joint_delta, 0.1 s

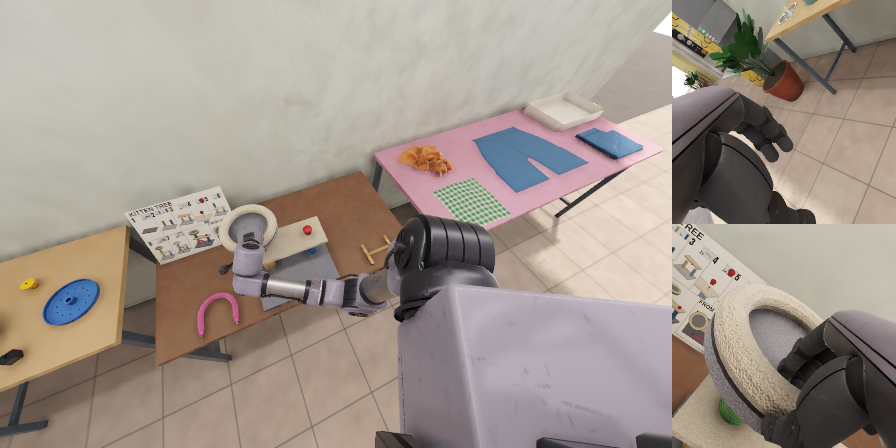R joints 9 5 92 -37 -76 61, 507 -417 1048, 10 -18 -98, 49 -85 20, 24, tips 15 27 124, 22 66 125, 5 66 125, -12 43 56, -28 40 51. L joints -8 20 112 5 -58 5, 468 390 1038, 15 19 -97, -99 4 -15, 54, tips 16 -12 124, 24 -81 126, 5 -81 125, -11 -40 66, -27 -37 59. Torso joints 659. Base. Head -84 56. Camera 167 -71 1760, 6 -56 -83, -99 -11 0

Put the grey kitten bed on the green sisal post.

R499499498496503502485t504534487i498479492m500481490r500500500l500500500 L501499500500500500500t500500500i500500500m500500500r500500500l500500500 B500500500 E501500
